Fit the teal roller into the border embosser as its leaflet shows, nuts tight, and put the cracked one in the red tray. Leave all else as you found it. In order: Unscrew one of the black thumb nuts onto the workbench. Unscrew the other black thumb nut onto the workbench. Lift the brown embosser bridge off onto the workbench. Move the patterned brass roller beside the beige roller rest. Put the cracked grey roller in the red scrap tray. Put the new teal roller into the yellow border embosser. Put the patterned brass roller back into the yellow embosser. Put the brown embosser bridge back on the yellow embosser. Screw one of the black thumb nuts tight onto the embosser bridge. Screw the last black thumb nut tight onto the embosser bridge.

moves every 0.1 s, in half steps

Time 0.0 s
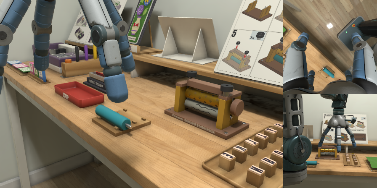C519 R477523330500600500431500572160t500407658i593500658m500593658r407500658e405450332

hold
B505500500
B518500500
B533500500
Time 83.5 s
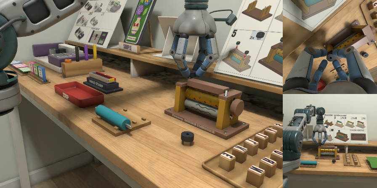C519 R534544423500600500429500430031t500476657i524500657m500526657r475500656e474488402

R499500501499522501500t500504500
Rt500502499i497500499m500497499r502500499
Rt500506497i487500496m500489496r511500496
Rt500510495i479500492m500481492r519500492
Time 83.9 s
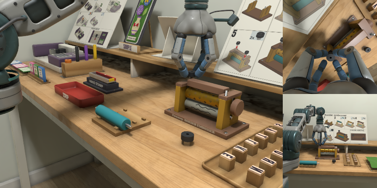C519 R534544423500600500422500437026t500479657i524500657m500524656r476500656e474488403

Rt500509496i483500493m500486494r514500494
R499498501501492499500i485500493m500489495r508500496
R500498500501452499500
R500498500500410500500
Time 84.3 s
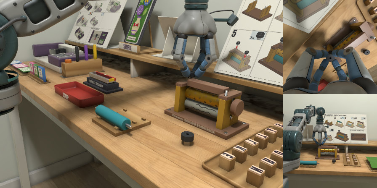C519 R534544423500600500432500427022t500480656i522500657m500521656r481500654e474488401

R500498500500392500500i484500492m500488494r509500496
R500498500500388500500t500509495i482500491m500486493r511500494
R500498500500388500500t500511495i480500490m500484492r513500494
R501498501501388501500t500511494i479500489m500483491r515500492
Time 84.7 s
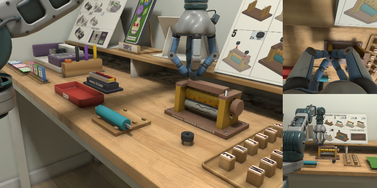C519 R534544422500600499507499400021t500481656i522500657m500521656r481500654e473487396

R500498503503388500500
R500498503503388500500
R500498503501386501500
R500498503501386501500
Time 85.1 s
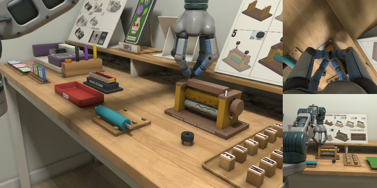C519 R534544422500600500572500431021t500481655i521500656m500521655r481500654e473487390

R500498503503388500500
R499498504501388501500
R499498504500388500500
R499498504500388500500
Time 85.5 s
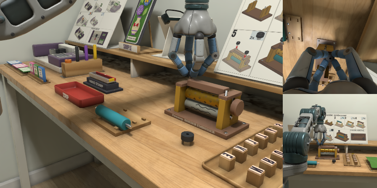C519 R534544422500600500600500507021t500481655i521500656m500521655r481500654e473487384

R499498504500388500500
R497498506500388500500e516554501
R497498506500388500500e506544505
R496498504501388501500e500522508
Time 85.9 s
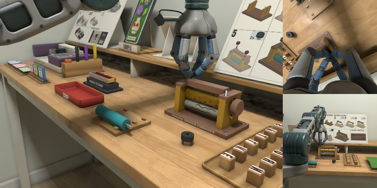C519 R534544422500600500553500585021t500481655i521500656m500521655r481500655e475494383

R496498504499386501500t500510495i480499490r515499492
R496498504500386500500i480499490r515499492e503506506
R496498504500388500500i481499490r515499492
R496498504500388500500t500511495i480499490r515499492
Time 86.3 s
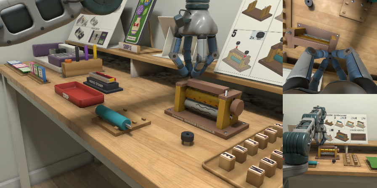C519 R534544422500600500473500596021t500480656i521500656m500520655r481500655e475495384

R494498503500388500500i480498490r515499492e502504504
R494498503500388500500i480498490r515498492
R494498503500388500500i480498489r515498492
R496498502500392500500t500508496i485499492m500488494r512499494
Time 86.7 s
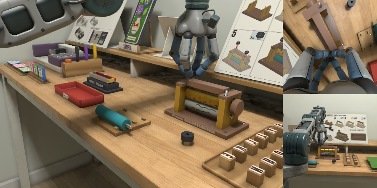C519 R534544423500600500410500544021t500480656i521500656m500520655r481500654e476496384

R496498502500412500500t500503499i495500498m500496498r504500498
R496498502500436500500t500499500i501500500m500501500r499500500
R497498500500466500500t500497500i503500500m500503500r497500500
R500500500500496500500m500503500r497500500
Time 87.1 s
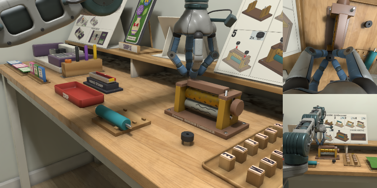C519 R534544423500600500400500496025t500477656i523500657m500522655r479500655e475496384

R500500500500546500500m500502500
R500500500500590500500m500501500r499500500e501500501
R501500499500610500500m500499500r501500500e504506501
R501500499499614501500r501500500
